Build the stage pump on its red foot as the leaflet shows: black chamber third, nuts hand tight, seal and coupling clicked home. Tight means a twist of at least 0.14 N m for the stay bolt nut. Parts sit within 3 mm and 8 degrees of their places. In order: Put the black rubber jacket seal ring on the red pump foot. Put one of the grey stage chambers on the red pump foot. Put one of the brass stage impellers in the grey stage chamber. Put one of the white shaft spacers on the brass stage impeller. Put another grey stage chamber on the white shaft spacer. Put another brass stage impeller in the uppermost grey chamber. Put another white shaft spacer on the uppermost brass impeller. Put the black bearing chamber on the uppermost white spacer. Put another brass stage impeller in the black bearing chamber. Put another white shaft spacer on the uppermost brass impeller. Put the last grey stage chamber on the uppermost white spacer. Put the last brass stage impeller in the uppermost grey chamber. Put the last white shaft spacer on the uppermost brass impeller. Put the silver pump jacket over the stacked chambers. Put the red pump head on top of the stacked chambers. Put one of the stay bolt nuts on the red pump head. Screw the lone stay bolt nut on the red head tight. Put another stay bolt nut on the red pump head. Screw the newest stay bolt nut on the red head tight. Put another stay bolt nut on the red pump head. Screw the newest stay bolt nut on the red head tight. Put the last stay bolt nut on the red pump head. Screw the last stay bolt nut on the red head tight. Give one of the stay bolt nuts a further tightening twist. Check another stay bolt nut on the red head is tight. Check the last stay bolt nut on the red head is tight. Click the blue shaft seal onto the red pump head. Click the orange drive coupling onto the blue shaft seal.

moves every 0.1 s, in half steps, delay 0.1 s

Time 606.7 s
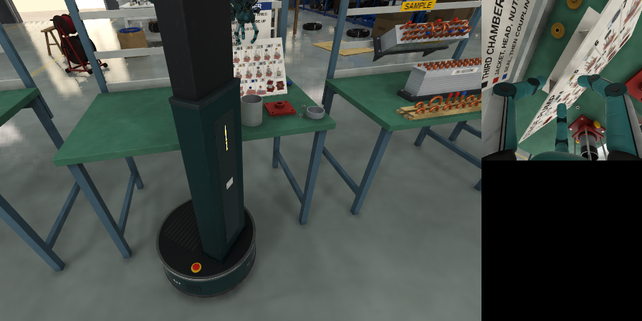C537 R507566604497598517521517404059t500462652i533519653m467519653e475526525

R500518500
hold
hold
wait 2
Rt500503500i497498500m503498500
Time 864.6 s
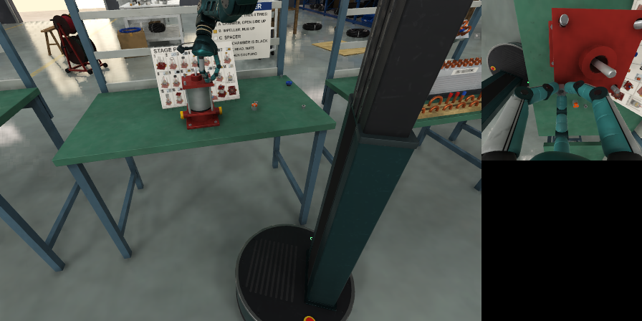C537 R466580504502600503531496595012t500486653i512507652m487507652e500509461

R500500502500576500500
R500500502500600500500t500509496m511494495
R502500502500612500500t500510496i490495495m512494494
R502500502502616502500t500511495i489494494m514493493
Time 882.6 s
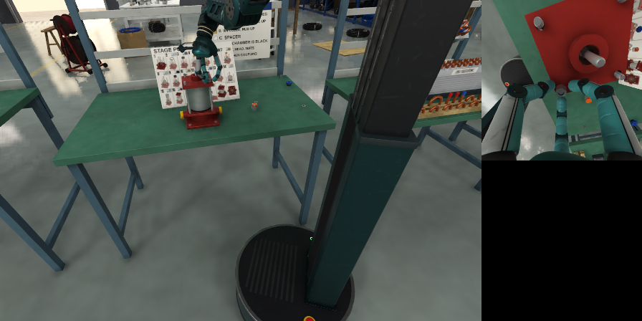C537 R466581505503600504547496588027t500478652i519511652m481511652e502513460

hold
hold
hold
hold
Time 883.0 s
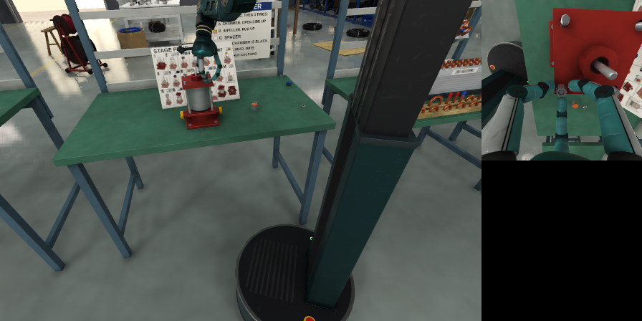C537 R466580504502600503528496596027t500478652i519511652m481511652e500508462

Rt500504500i496498500m504498500
R498502500
Rt500504500i496498500m504497500
R500500500t500504500i496498500m505497500
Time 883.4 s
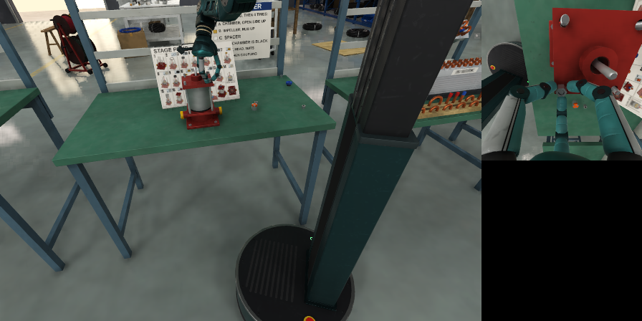C537 R466581504502600503529497596020t500482652i516509652m484509653e499507462

Rt500504500i496498500
Rt500504500i496498500m500500499
Rt500499500i496498500m500500499
Rt500504498i496497498m507496497
Rt500508496i492495495m512493495
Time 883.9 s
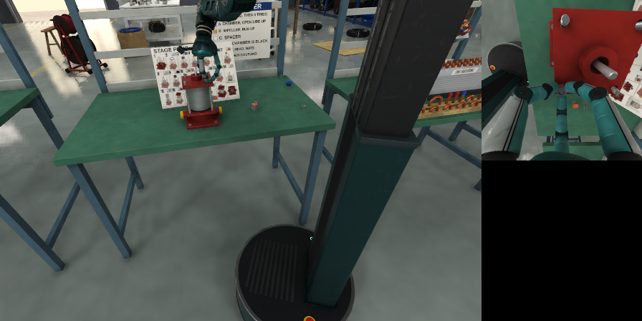C537 R466580504502600503529496596015t500484653i512507653m485509653e499507462

Ri491495494
hold
R500500500500502500500
R500500500500516500500
R500500500500534500500
R500500500500560500500
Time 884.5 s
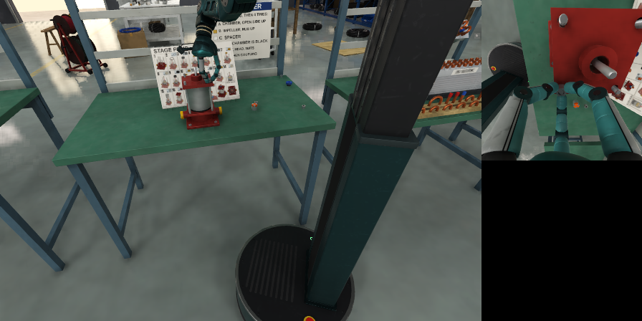C537 R466581504502600503533496594012t500485652i512507652m487508653e500508462

R500500500502590500500
R500500500502608502500t500508496m511493494
R502500500500614502500t500509495i490494494m512492493
R502500500500614502500t500510495i488493493m514491492
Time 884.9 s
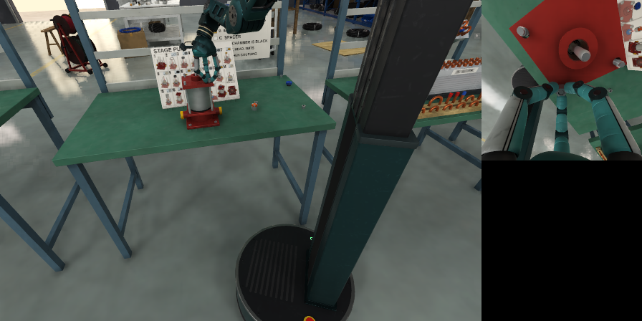C537 R466581505504600502580496560012t500485652i512507652m487508653e506521454

R502500500500616500500t500511495m514491492
R500498500500616500500m514491492
R500498500502614500500m514491492
R500498500502602500500m514491492
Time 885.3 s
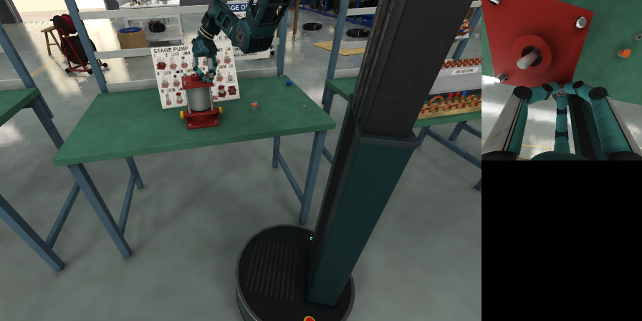C537 R466581505504600498598496480012t500485652i512507652m487507652e510532444

R500498500502580500500
R500498502502552500500
Rt500509496i490494494m512492494
R500498502500506500500t500508497i491495495m510493495
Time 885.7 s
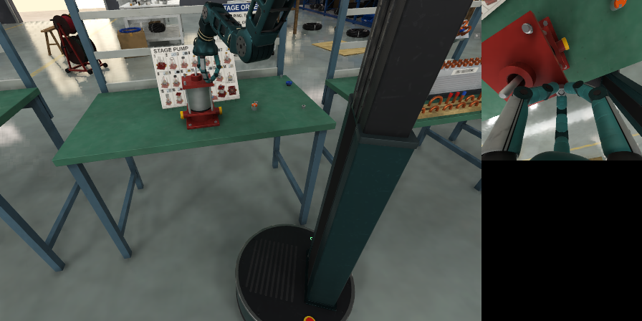C537 R467581505502600497570497429012t500486652i512507652m487507652e510535437

R500498502500500500500t500509496i490494494m512492493
Rt500510495i488493493m514491492
R500500500500496500500t500505498i494496497m507495497
R500498500500494500500t500499500i500500501m500500501
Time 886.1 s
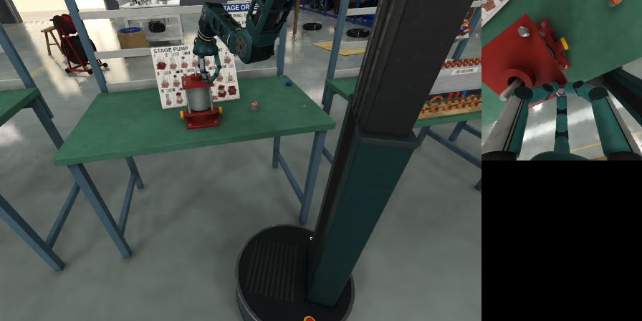C537 R467581505501600497568497427012t500486652i512507652m487508653e510535437

R500498500500492500500i501500500m499500500
R500500500498492500500t500498499i501501499m499501499
R500502500498472500500t500498500i502501499m499501499
R500502498500436498500t500497500m498501499
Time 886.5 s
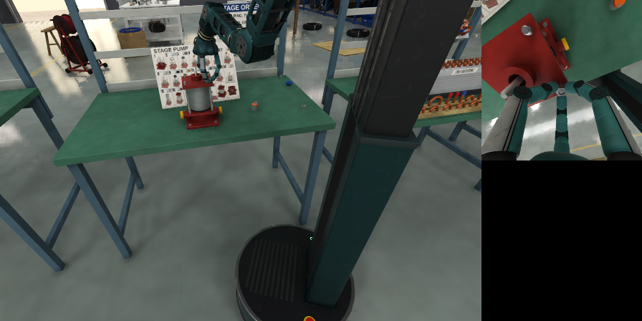C537 R467580505501600497571497430016t500484652i513508652m485509653e510535438

R500500498500406498500t500495500i505503500m496503499
R498500500500392500500m496502500
R498500500498388502500
R500500500498386502500
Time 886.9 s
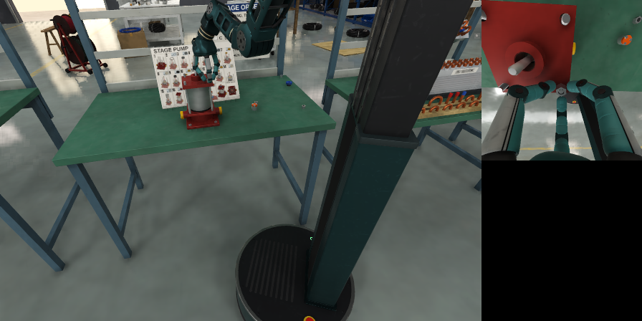C537 R467580504504600499598496482025t500479652i517510652m482511652e510532443

R500500502500384500500
R498500500500384500500
R496498499500386500500
R498498500500386500500
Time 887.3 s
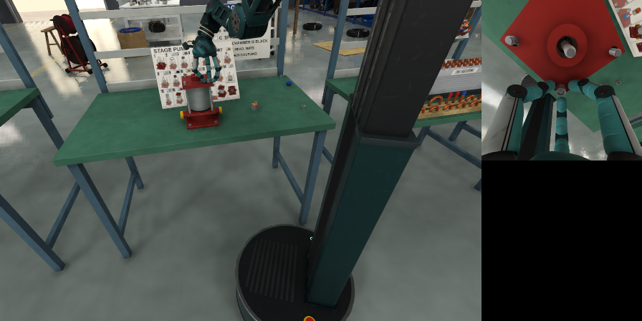C537 R466581504504600502579496561027t500478652i519511652m481511653e506521454

R498498498498410500500
R498498498498454500500
hold
hold
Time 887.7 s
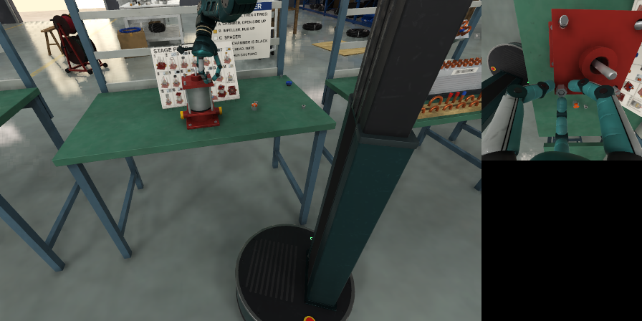C537 R466580504502600503529497596027t500478652i519511652m481511653e500508462

hold
Rt500504501i497498501m505497500
R500500500
Rt500505500i496498500m505497500
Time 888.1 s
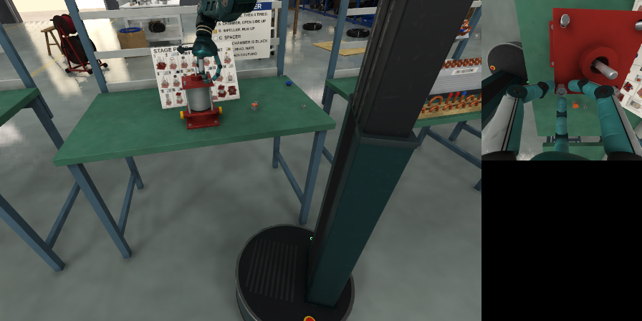C537 R466580504502600503529497596026t500479652i518510652m481511653e500508462

Rt500506500i495497500m505497500
Rt500506500i495497500m505497500
Rt500501500i495497500m501500500
R500500500t500503498i498499498m504498498
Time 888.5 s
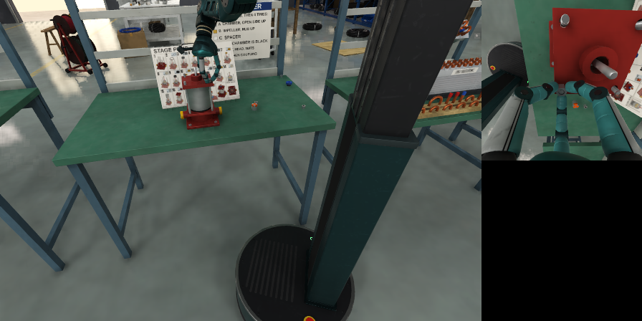C537 R466580504502600503529497596014t500485654i513508653m486508654e500508462

Rt500507496i493496495m509495495
Rt500511495i489494493m513493493
Rt500510496i490494495
hold
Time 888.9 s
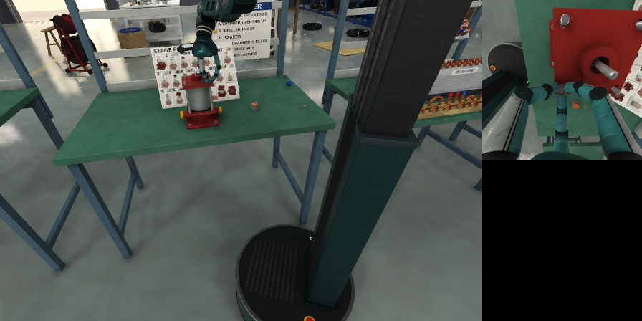C537 R466580504502600503529497596012t500486653i512507652m487508653e500508462

R500498500500502500500
R500498500500514500500
R500500500500534500500
R500500502500562500500
R502500502500590500500
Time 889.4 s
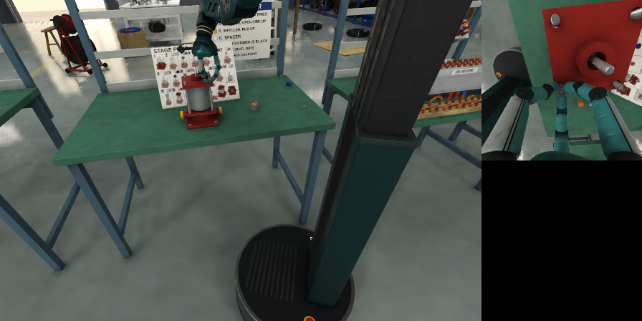C537 R466580504503600503545497589012t500486653i512507652m487508653e501511461

R502500502502608500500
R502500500502614500500t500511495i488493494m514492493
R502500500500616502500t500512494i487493493m515491492
R502500500500616502500i486492492m515491491
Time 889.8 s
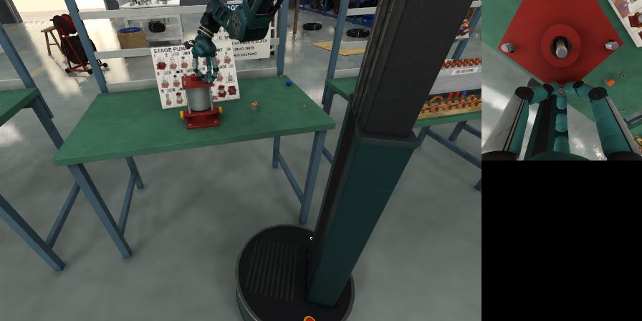C537 R466580504504600501595496532012t500486653i512507653m487507653e508524452

R502498500500614500500m515491491
R502498500500614500500m515491491
R502498500502602500500m515491491
R502498500502580500500
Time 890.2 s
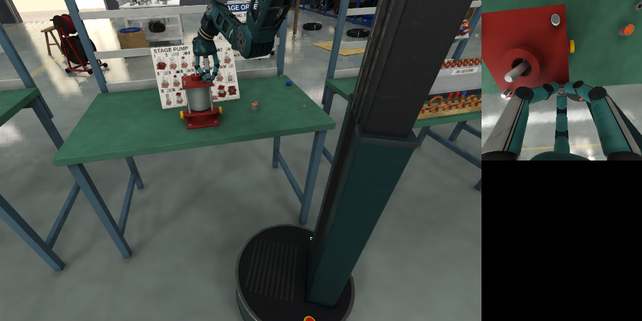C537 R466581505502600497588496452012t500486653i512507653m487507653e511533441

R500498500502550500500
R500498500500524500500t500511495i489493494m513492493
Rt500509496i491495495m511493494
Rm511493494
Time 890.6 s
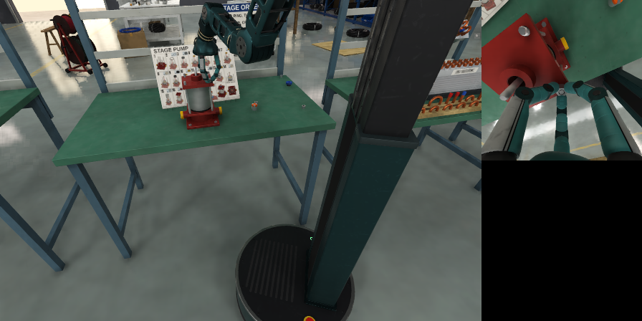C537 R467580505501600497568497427012t500486653i512507653m487508653e510535437

Rt500510495i489494494m513492493
R500498500500498500500t500505498i494497497m507496497
R502498500500494500500t500501500i499500500m500500501
R502498500500492500500t500499500i501500500m499500500
R500500500500492500500t500498499i501501499m499501499
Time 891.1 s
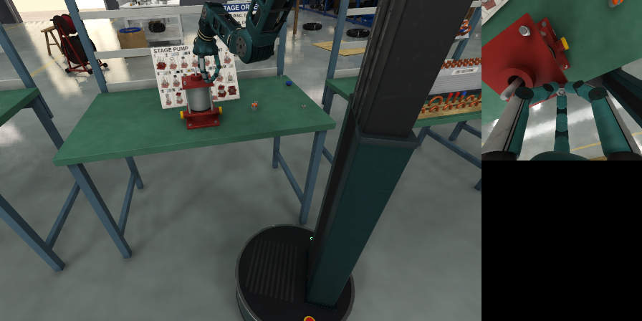C537 R467580505501600497569497428014t500485653i513507653m486508654e510535437

R500502500500474500500i502501500m499501499
R500500500500438498500t500497500i503501500m498501499
R500500500500406498500t500494500i506503500m495503499
R500500500500392500500
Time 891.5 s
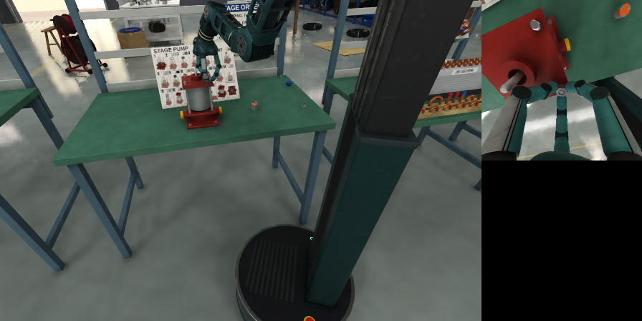C537 R467580505503600498584496446018t500483653i515508653m484509653e510534439

R500500500498386502500i503502500m498501500
R498500500498384500500
R498500500500386500500
R498500500500386500500
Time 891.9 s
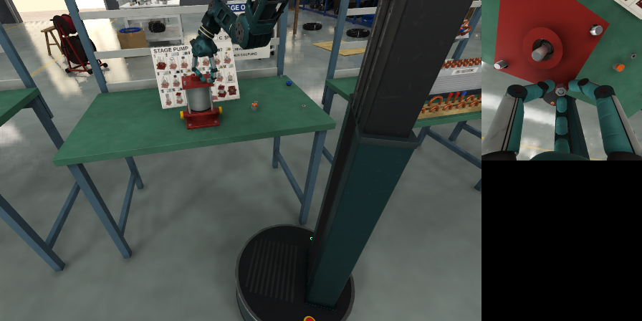C537 R467581505504600500597496524028t500478653i519511653m481511653e509527449

R500498500500386500500
R498498500498386500500
R498498498498410500500
R498498498498454500500
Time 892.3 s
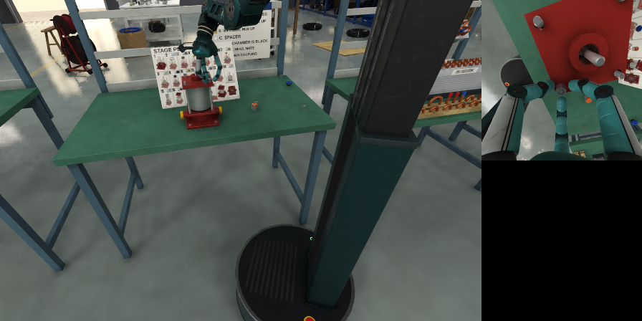C537 R466581505503600503547496588028t500478653i519511653m481511653e502513460

R500500498
hold
hold
hold
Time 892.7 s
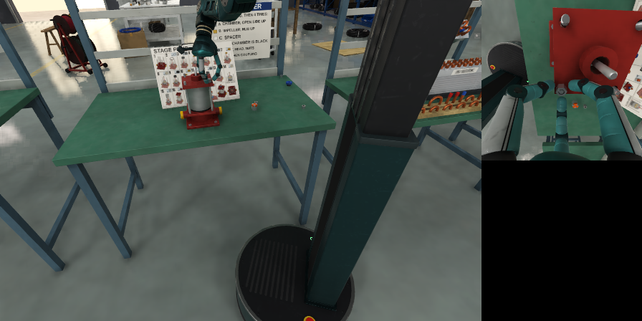C537 R466580504502600503529497596028t500478653i519511653m481511653e499507462

Rt500503500i497498500m503498500
Rt500505500i495497500m505497500
Rt500505500m505497500
Rt500505500i495497500m505497500
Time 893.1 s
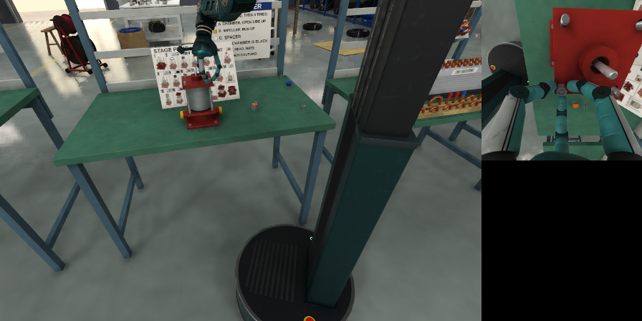C537 R466580504502600503529497596020t500481653i516509653m484509653e499507462

Rt500505500i495497500m505497500
Rt500505500i495497500m501499499
Rt500503498i496498497m505497497
Rt500507496i491495494m511494494
Rt500508495i490494493m512493493
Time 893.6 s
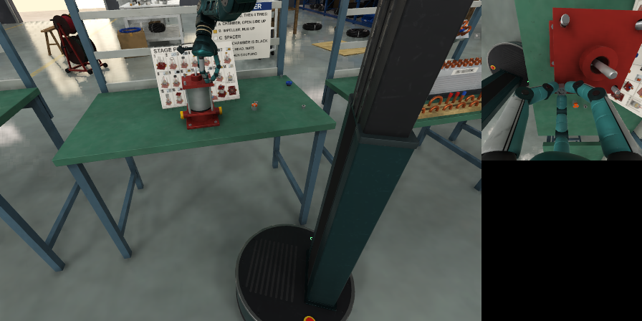C537 R466580504502600503529497596014t500485653i513507654m486508653e499507462

R500500500500502500500t500507496
R500498500500506502500
R500498500500524502500m510494495
R500498500500546500500
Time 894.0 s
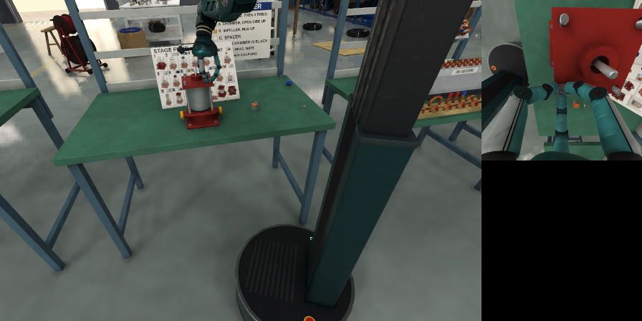C537 R466581504502600503531497595012t500485652i512507652m487507652e500508462

R500500500502576500500
R500500502502600500500t500508497m511493494
R502498500500612500500t500508496i490494494
R502498502500614500500t500509496i488493494m513492493
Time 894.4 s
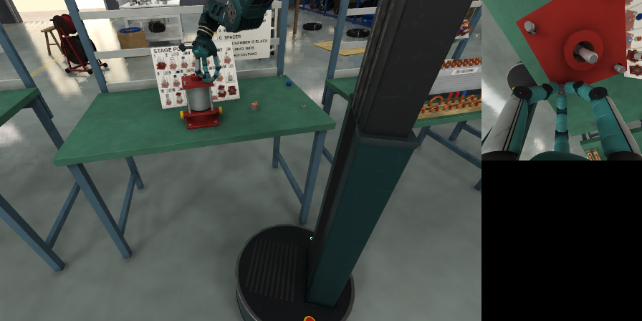C537 R466581504503600502573496568012t500485652i512507652m487507653e505519456

R502500502500616502500t500511495i487492493m514491492
R502498500502616502500
R502498500502614500500
R502498500500610500500
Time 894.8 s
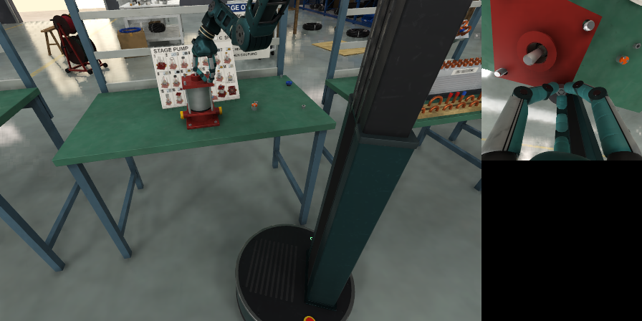C537 R466581504503600499599497491012t500485652i512507652m487507653e510531445

R502498502500592500500
R502498502502568500500
R502498502502536500500
hold
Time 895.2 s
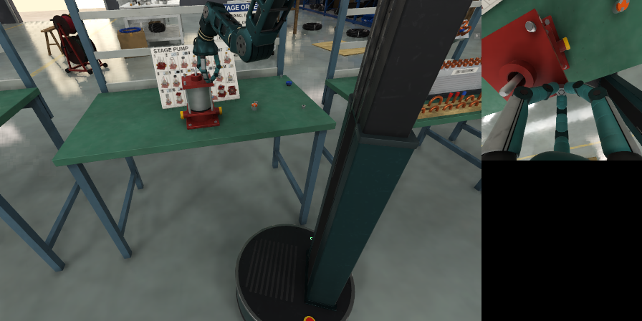C537 R467581504502600497572497431012t500486652i512507652m487507653e510535438

hold
R502498502500496498500t500508496i490494494m511493494
R500498502500494498500t500503499i497498498m504498498
R500498502500492500500t500499500i501500500m499500500
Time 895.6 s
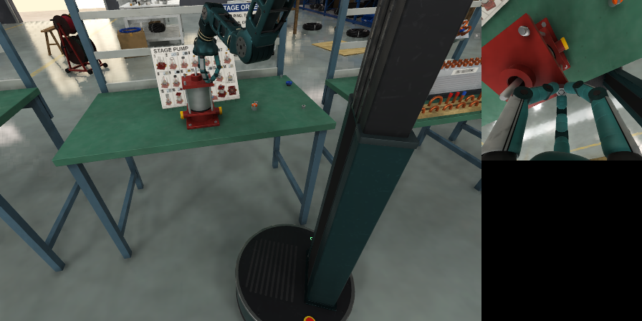C537 R467581504501600497569497427012t500486652i512507652m487507653e510535437

R502498500500484500500i501501500
R502500500498454500500t500498500i501501500m499500500
R500502498498420500500t500497500i502501500m499501499
R500502498498396500500t500494500i505503500m496503499
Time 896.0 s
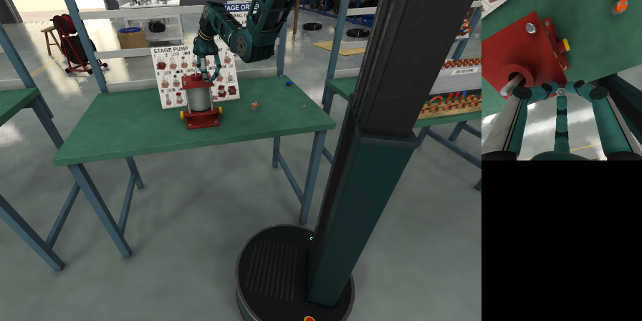C537 R467580505502600498579497439016t500484652i513508653m485509654e510535439

R498500498500386500500i505503500m496503499
R498500500500384500500
R498500500498384500500m499501500
R498500500498386500500
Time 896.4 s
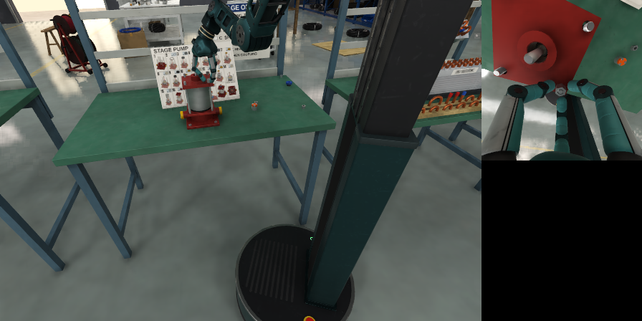C537 R467581505504600501599496513027t500478652i518510653m480511652e510529447

R498498498498386500500
R498498498498386500500
R498498498498392502500
R498498498498432502500
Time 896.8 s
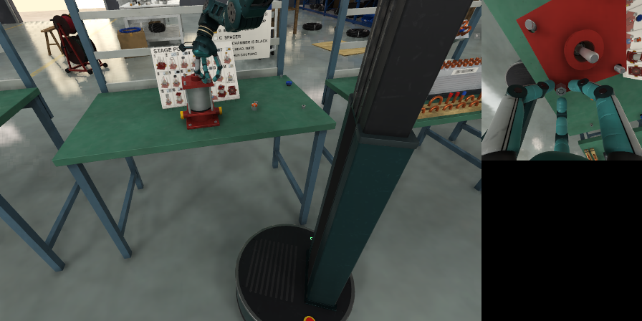C537 R467581505503600503556496582028t500478652i519511653m480511653e503515458

R498498498500474500500m501500500
hold
hold
Rt500503500i497498500m502499500
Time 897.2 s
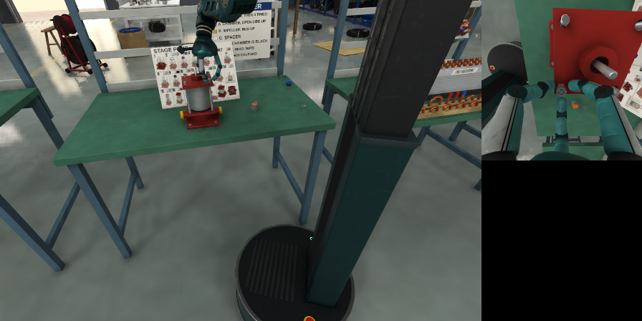C537 R466580504502600503529496596027t500478652i519511653m481511653e500508462

Rt500505500i495497500m504497500
Rt500505500
Rt500505500i495497500m505497500
Rt500505500i495497500m505497500
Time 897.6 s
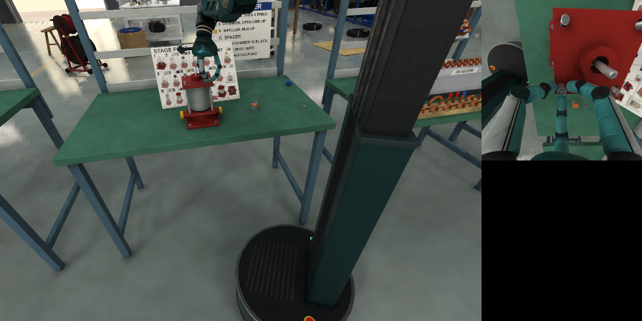C537 R466580504502600503529496596019t500482652i515509653m484509653e500508462

Rt500503500i495497500m505497500
Rt500502499i496498498m503498498
Rt500506496i491495494m508495494
Rt500511494i486492491m513492491
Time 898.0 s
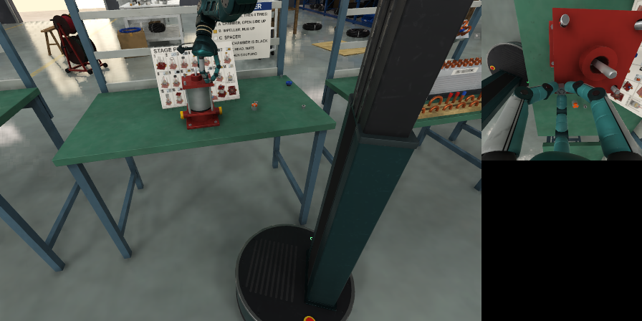C537 R466580504502600503529496596014t500485653i512507653m486508653e500508462

Ri486492491m514492492
hold
R500498500500502500500
R500498500500506500500
R500498500500524500500m513492493
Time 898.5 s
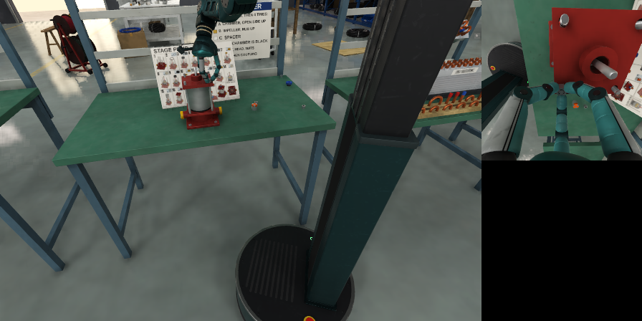C537 R466581504502600503530496595012t500485652i512507652m487507652e500508462

R500498500500546500500
R502498500500576500500
R502500500500600500500
R502500500502612500500
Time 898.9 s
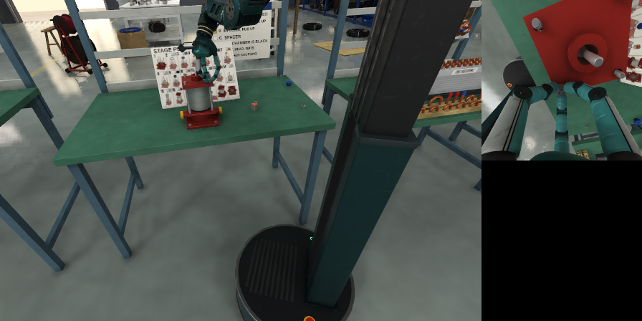C537 R466581504503600502566496575012t500485652i511507652m487507652e503515458

R502498500502616502500
R502498500500616502500
R502498500500616502500
R502498500500614500500
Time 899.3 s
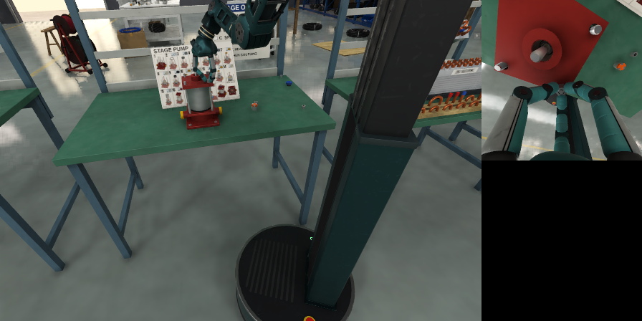C537 R466581505504600499600496501012t500485652i511507652m487507652e510529447

R502498500502610500500
R500498500502590500500
R500498500502566500500
R500498502500536500500
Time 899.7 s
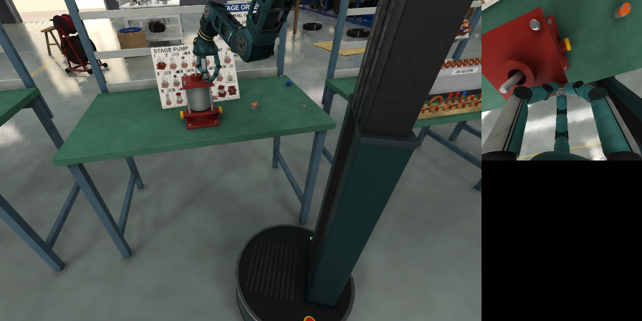C537 R467581504502600497576497435012t500485652i511507652m487508652e511535438

hold
hold
hold
R500498500500496500500t500505498i493496497m507496497
R500498500500494500500t500500499i499500500m501500500
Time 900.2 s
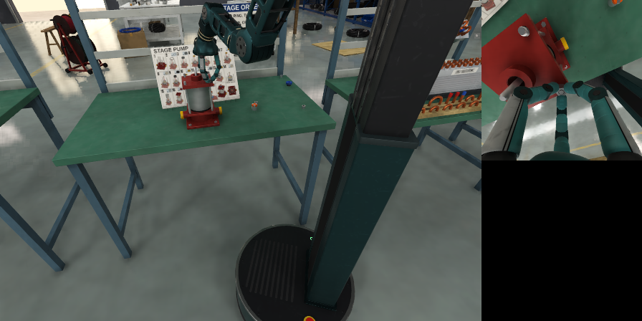C537 R467581505501600497568497427012t500486652i511507652m487508652e510535437

R500498500500492500500t500499500i501500500m499500500
R500500500500486500500t500499500i501501500m499501500
R500500500500454498500t500498500i502501499m499501499
R500500498498420498500t500497500i502501499m498501499
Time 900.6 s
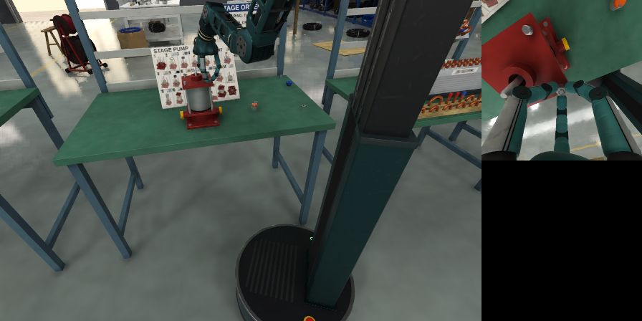C537 R467580505501600498573497431016t500484652i513508653m485509653e510535438

R500500498498398500500t500495500i505503500m496502500
R500502500500388502500i505503500
R500500502500384502500m498501500
R498498500500384500500t500499500
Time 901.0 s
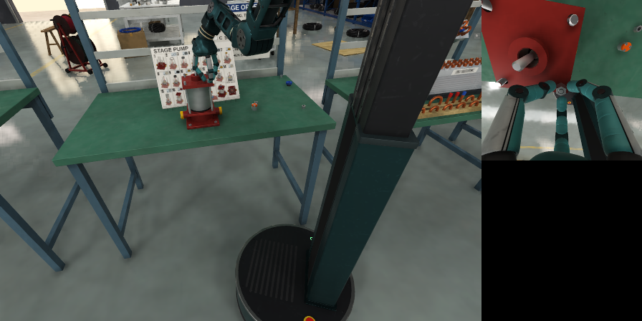C537 R467581504504600499600496492025t500479652i517510652m482511653e510531444

R498498500500386500500
R498500500498386500500
R498500500498386500500
R498498498500394500500
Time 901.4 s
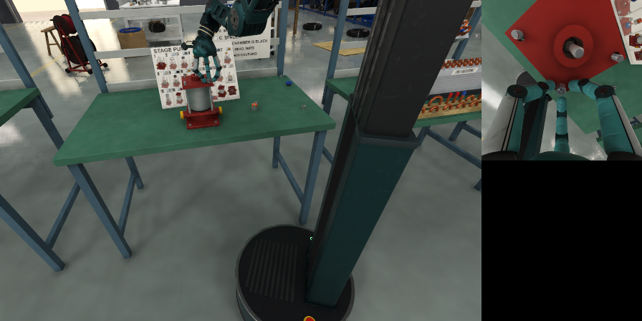C537 R467581504503600502572496569027t500478652i519511652m481511652e505519456

R498498498500432500500
R498498498
R500498498500496500500
hold
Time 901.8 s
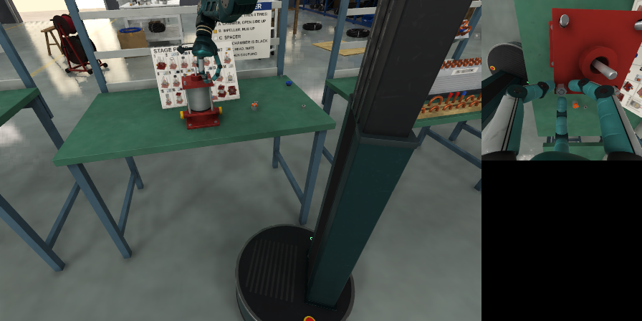C537 R466580504502600503529496596027t500478652i519511652m481511652e500508462

hold
Rt500502500i498499500m502499500
R500502502t500504500i496498500m504498500
Rt500504500m504498500
